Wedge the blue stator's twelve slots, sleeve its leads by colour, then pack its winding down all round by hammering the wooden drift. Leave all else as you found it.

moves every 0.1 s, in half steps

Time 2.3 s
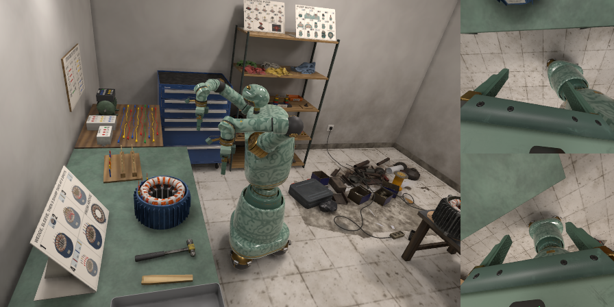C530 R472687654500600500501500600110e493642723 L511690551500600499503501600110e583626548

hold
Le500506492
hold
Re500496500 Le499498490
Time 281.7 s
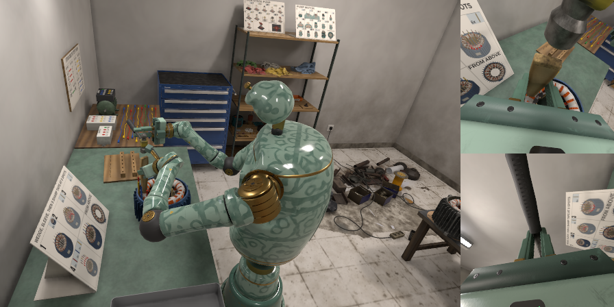C530 R411645529413493451495600495014e520685547 L424678509436556553563499577033e461657409

R502488502
R502494500
hold
hold
hold
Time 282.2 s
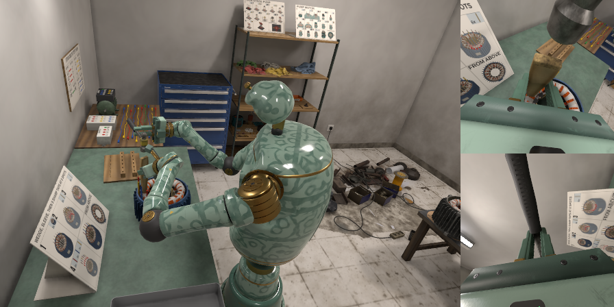C530 R411644530413493451495600495014e520685547 L424678509436556553563499577033e461657409

R505416510468500503500 L500504500
R508350519444498504500e457470494
R507384513458498502500e463474494
R502484502494500501500e496498496
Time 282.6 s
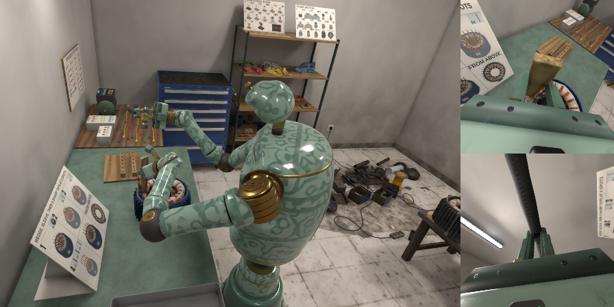C530 R412624532413480454494595469014e514681547 L424678509436556553563499577033e461657409

R498644480546502493500e544534502
R499736468575502486500e570550499
R501556492514500497500e518514498
R502314524439498508500e444460500
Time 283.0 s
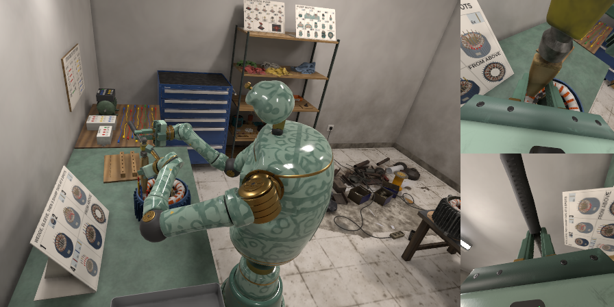C530 R412642530413491452496599488014e522687546 L424678509436556553563499577033e461657409

R503304526441498510500e440454502 L500504500
R503442508480498502500e482486498
R498638482544502494500e544534500
R499734468573502487500e568550499
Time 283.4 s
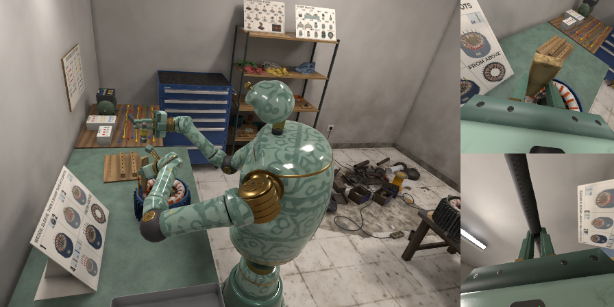C530 R411644529412494452497600493014e518684547 L424678509436556553563499577033e461657409

R501552492514500497500e518514498
R502314524439498508500e444460500
R503306528441498512500e440456500
R505420512e476482496
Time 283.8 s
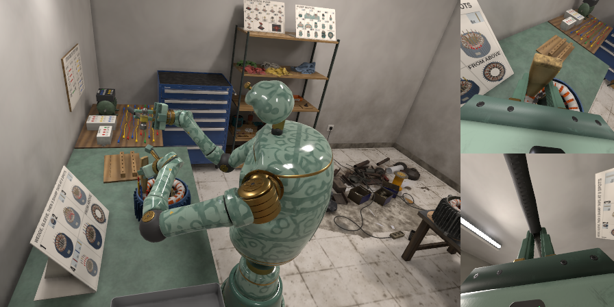C530 R412624532413480454494595470014e514681547 L424678509436556553563499577033e461657409

Re496500496
hold
R500498500498500500500 L502500500
L504476498
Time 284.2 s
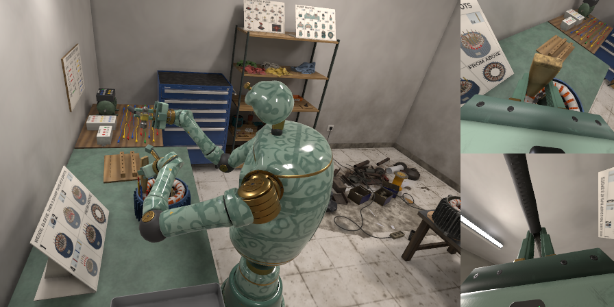C530 R412624532413479455493595470014e514681546 L425678509437556553563499577033e461657409

L513448491
L539444472
L565462451498498496500e499492468
L579492428494492481500e500496460
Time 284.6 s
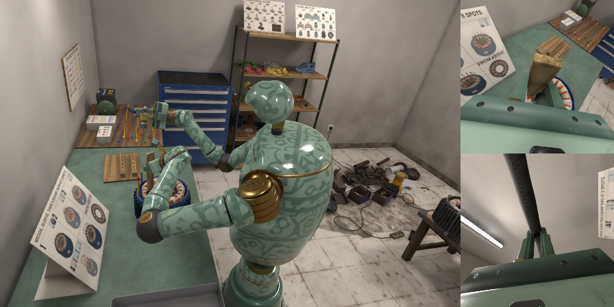C530 R412623532414479454493595470014e514681546 L434668502438558552563498578033e460654405

L577520410488484463500e502496458
L566542401483476447500e500492456
L554552396479472436500e499480452
L542558395479470430500
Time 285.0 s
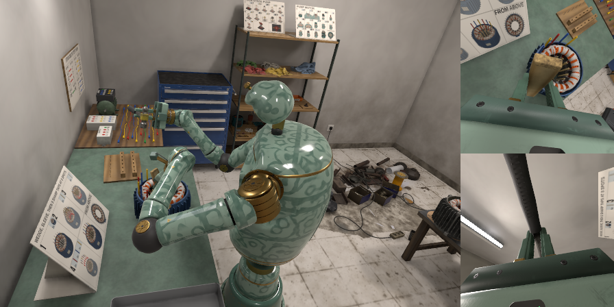C530 R412623533414479454493595469014e514681546 L447677481459584535545486588033e460652395

R503500494 L534562396477470430500
R516514476498506500500 L530564398477472430500
R532528457502514498500 L530562398479472430500
R544542441519518492500e538544442 L530560398479470430500
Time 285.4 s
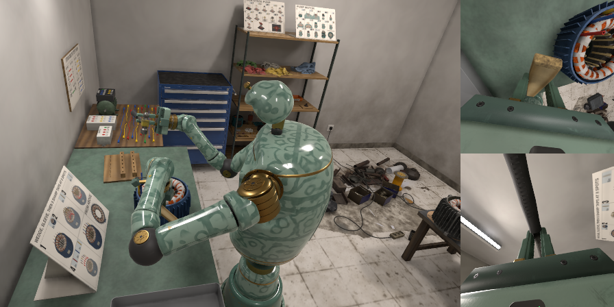C530 R416628526410481460492596473014e518685541 L454691460502599516518484597033e463649382

R548548435537518484500e532532455 L528558399479470432500
R544548441550500475500e513506507 L528556403479470432500
R541546446555478468500e488478561 L527558405479472434500
R538542454555464466500e471454589 L523568411480476444500
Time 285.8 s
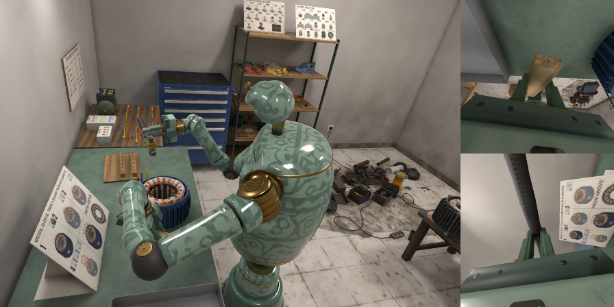C530 R425637515410509457507600507014e521687542 L459702442542590508494494600033e467649372

R536542458555458464500e463438590 L520582422486482457500
R536538462555456466500e456424581 L514596440492490477500
R537536468553454467500e452418565 L508610459
R537532472551454469500 L504610480
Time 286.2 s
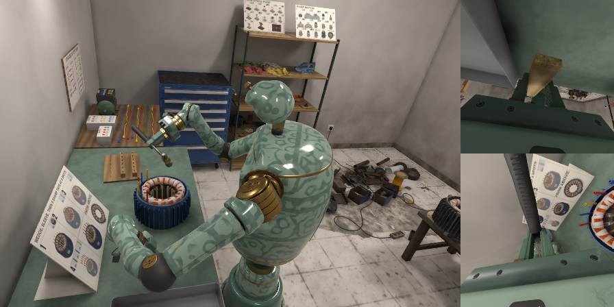C530 R433647505437554443519581556014e512673558 L462725428560580506485503599033e472658371

R536530476553454471500 L501598494
R534528478553452471500 L500574500
R534526480554452473500 L500548502
R534522482554452475500e449410489 L500522500
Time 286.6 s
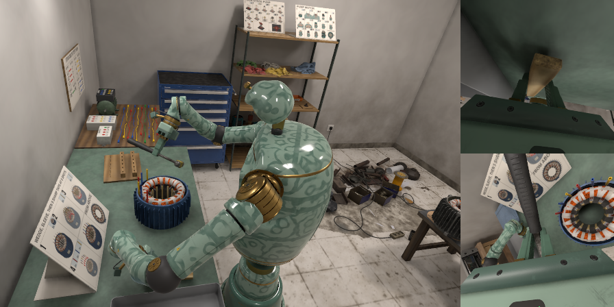C530 R440654500469584456505548588014e502654563 L462740428560580506485503599033e474666376

R533520485556452474500e449412477
R533520485556452476500
R532522483554454480500
R536522476547462483500
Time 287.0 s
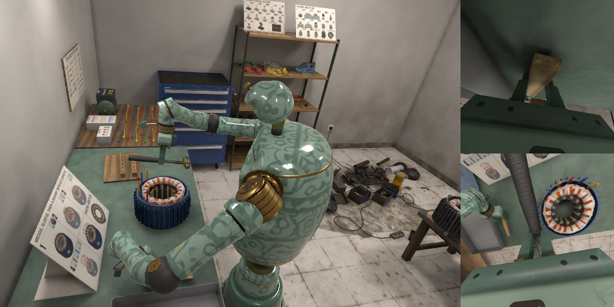C530 R446659496490598483480514597014e492637557 L462740428559580506485503599033e475666376

R535520472533474487500e476444464
R522512482517486492500e488464481
R509502493
hold
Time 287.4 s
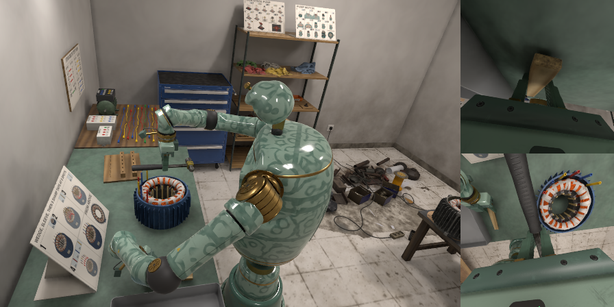C530 R451663492496600498468501595014e489630552 L462740428559580506485503599033e475666376

hold
R502496500502500498500
hold
R502496502502500498500 L502500500500500500527
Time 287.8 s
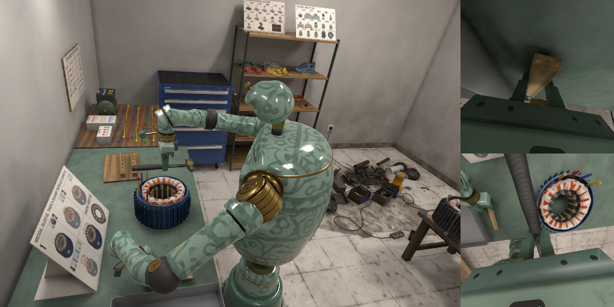C530 R451662492497600499468500595014e489630552 L462740428559580506485503599033e475666376

hold
R502496500502500498500
hold
R502496500 L500498500
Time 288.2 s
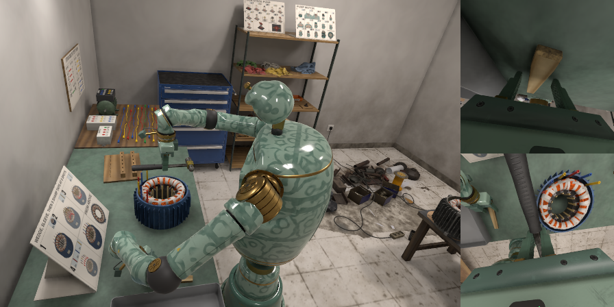C530 R451662492497600499468500595014e489630552 L462740428559580506485503599060e475666376

hold
hold
hold
hold
L502470500
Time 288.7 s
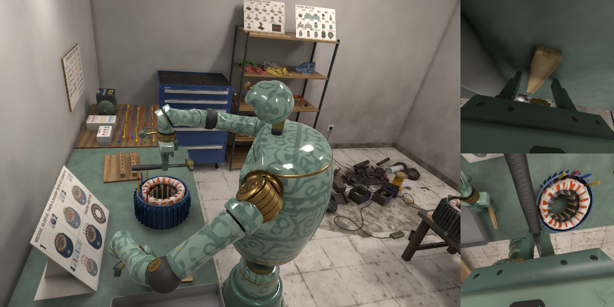C530 R451662492497600499468500595014e489630552 L462740428559580506485503599060e475666376

L502436500
L501408492
R504500496 L504392480500500498500
R510512475 L508390459
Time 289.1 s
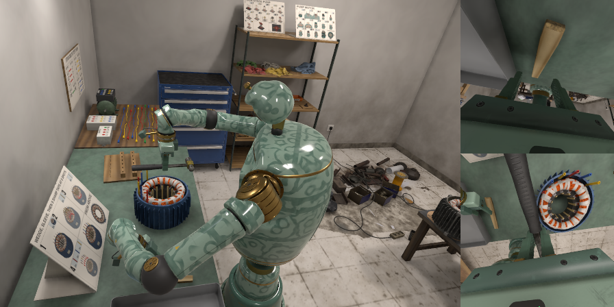C530 R451663492497600499468500595014e489630552 L462722426559581506485503599060e473657368

R519530450 L512398442
R529546427 L516410424
R532558416e490546439 L517424414
R532568416 L516442424
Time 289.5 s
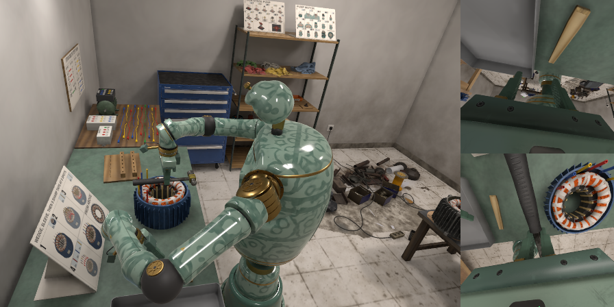C530 R456672478497600499468500595014e487637543 L465703411558581506486503599060e479643354

R530580421 L512458442
R527590433 L507476469500500498500
R522598443e521580448 L503490490
R518606458 L502498500500500498500
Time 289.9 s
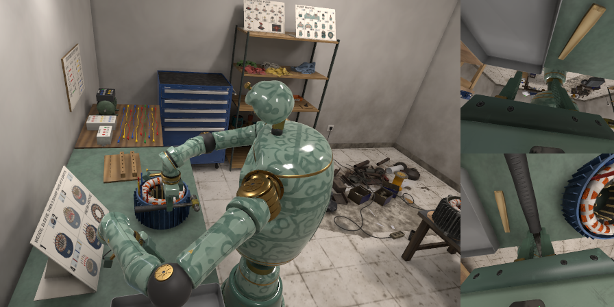C530 R461692463497600499468500595014e489652530 L466697403559581506486503599060e483639348

R515610470
R511614485
R506614495
R502614502
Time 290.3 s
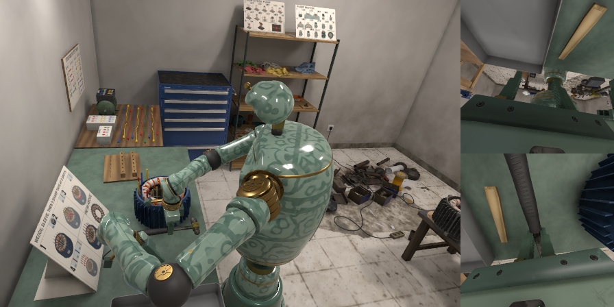C530 R463716459497600499468500595014e497667525 L466697403559580506486503599060e483639348

R502608504
R503586506
R502562504
R500546504
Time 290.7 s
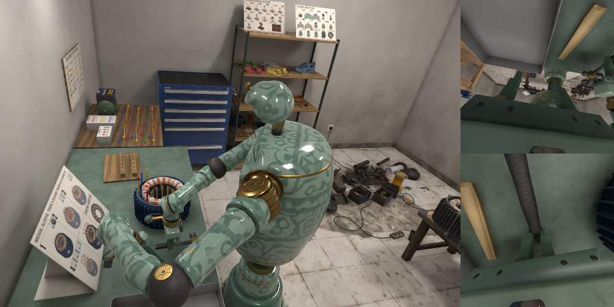C530 R463735459497600499468500595014e503675522 L466697403559580506486503599060e483639348

R500538504
R502534504
R502530502
R502518502
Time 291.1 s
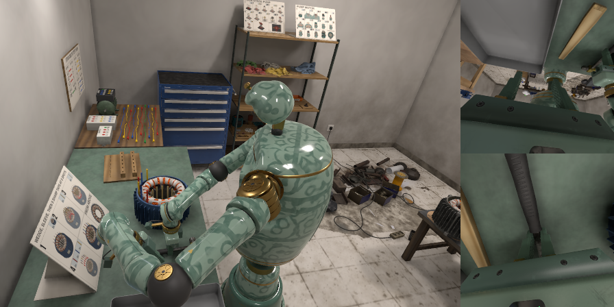C530 R463743459498600500468500595014e505676519 L466697403559580506486503599060e483639348

hold
hold
R502516502498500502526
hold
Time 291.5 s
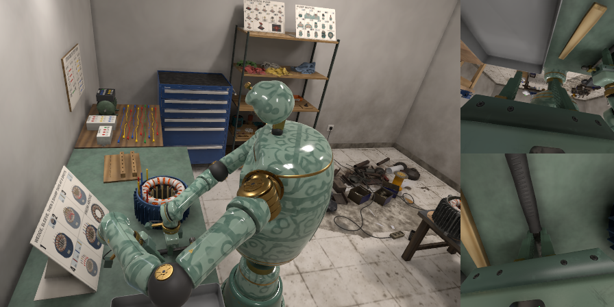C530 R463743459498600500468499595014e505676519 L467697403559580506486503599060e483639348

hold
hold
L499500494
R505514489
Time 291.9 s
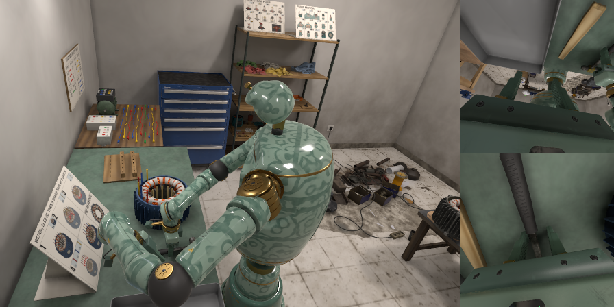C530 R462743461497600500468499595038e505676521 L467697403559580506486503599060e483639348

hold
hold
hold
R507484487
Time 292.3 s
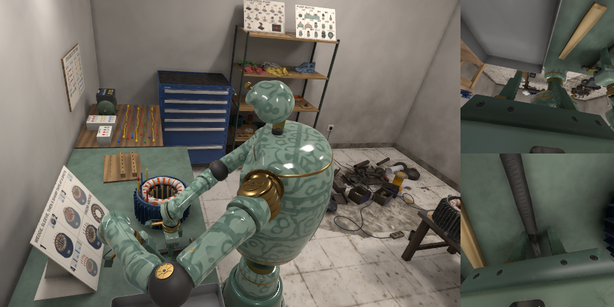C530 R463743461497600499468500595040e505676520 L467697403559580506486503599060e483639348

R507450487
R500410496
R500386500
R502378500
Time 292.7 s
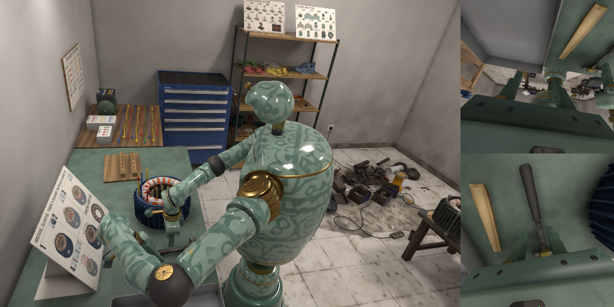C530 R463723459496600499468500595040e501673523 L467697403559580506485503599060e483639348

R502378498
R500378502
R501378510
R505384528
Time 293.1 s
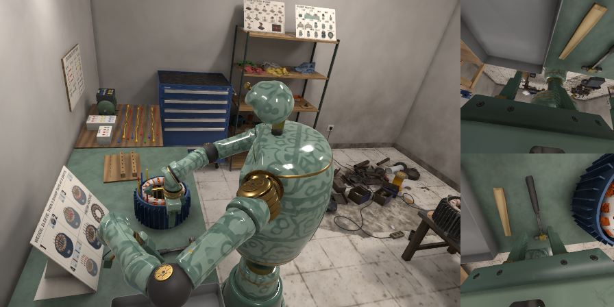C530 R463697460496600499468500595040e492659527 L466697403559580506486503599060e483639348

R507390546e471420547
R509408571e483430570
R511428593e497442589
R513452609e514462601
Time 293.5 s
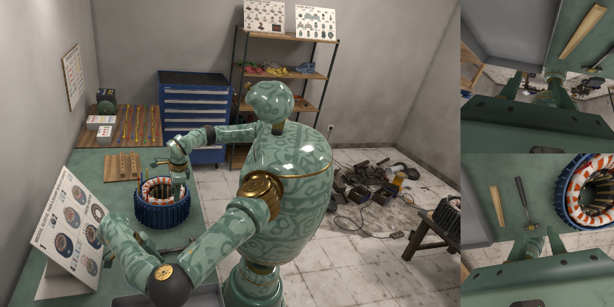C530 R465680476496600499468500595040e489645542 L466697403559580506486503599060e483639348

R512472617e530480603
R514486623e543494604
R514494623e552500599
R514498623502500498500e560502595
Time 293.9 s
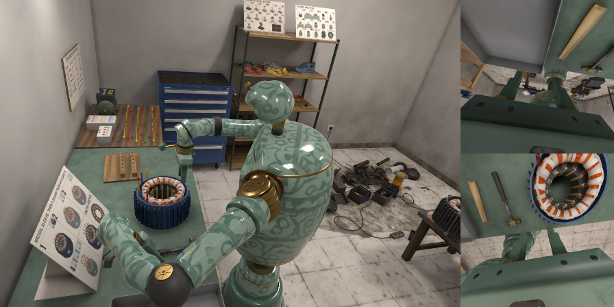C530 R468677502496600499468500595040e497643564 L466697403559580506486503599060e483639348

R514496621e565498588
R514496623e572502581
R514496623e578504575
R514496623e579502566
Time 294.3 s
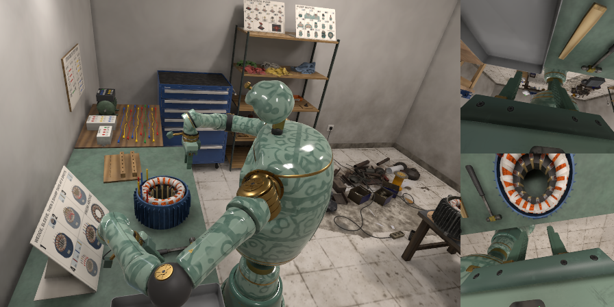C530 R470676528496600499468500595040e513644581 L466697403559580506486503599060e483639348

R514496617e576500557
R512498599
R508498576
R504498542
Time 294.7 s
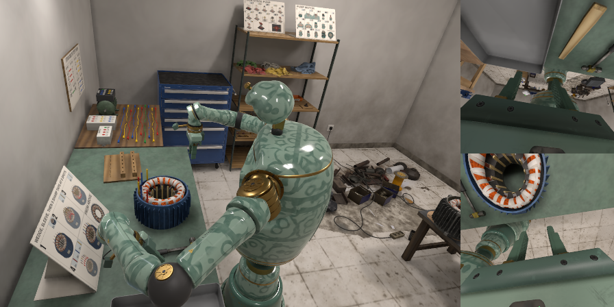C530 R472676547497600499468500595040e527644591 L467697403559580506486503599060e483639348

hold
hold
hold
hold
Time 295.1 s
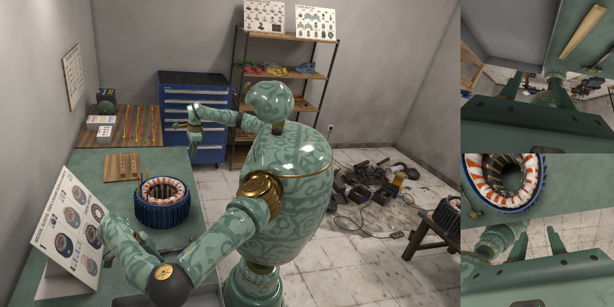C530 R472676547497600499468500595040e528644592 L466697403559580506486503599060e483639348

hold
hold
hold
hold
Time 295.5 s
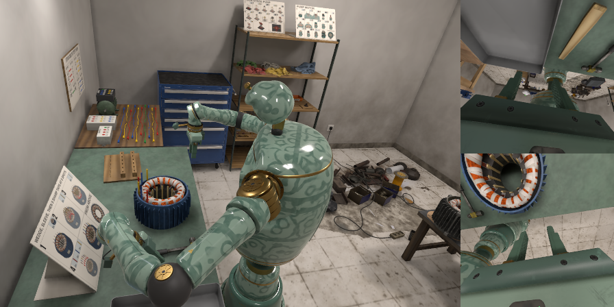C530 R472676547497600499468500595040e528644592 L466697403559580506486503599060e483639348

hold
hold
hold
hold
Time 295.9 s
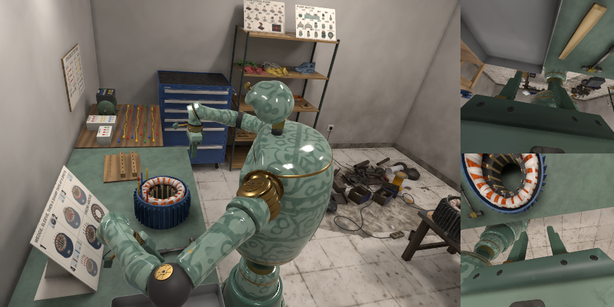C530 R472676547497600499468500595040e528644592 L466697403559580506486503599060e483639348

done
